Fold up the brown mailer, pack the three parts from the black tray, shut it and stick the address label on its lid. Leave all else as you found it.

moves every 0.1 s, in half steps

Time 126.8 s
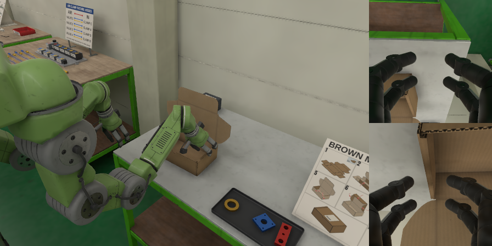C533 R521677469539584537426505567045t518469647i518530647m482530647r482470647e456648385 L431673478517597518426500567037t518526647i518473647m482474647r482526646e366646423

R449470435491500513500t500488500i500512500m500513500r500487500
R443488425488502514500
R439498423488502514500m500504500
R439500423487500516500
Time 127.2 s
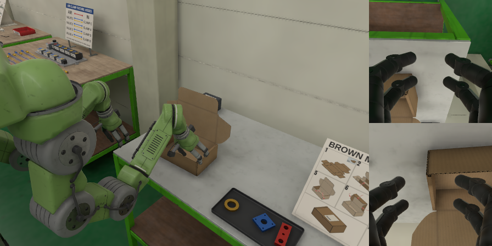C533 R508674454531590531426503567064t518460647i518540647m482541647r482459647e450648376 L431673478517597518426500567037t518526647i518473647m482474647r482526646e366646423

R438500422487500516500
R438500422487500516500
R438500422487500516500
R441500424487502516500e471494457
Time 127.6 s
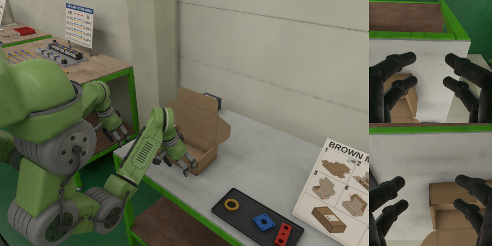C533 R494674437522595523426501567065t518459647i518540647m482541647r482459647e444648366 L431673478517597518426500567037t518526647i518473647m482474647r482526646e366646423

R451502436489502512500e478496465
R464502453491500509500
R480500473494500506500
R491500491
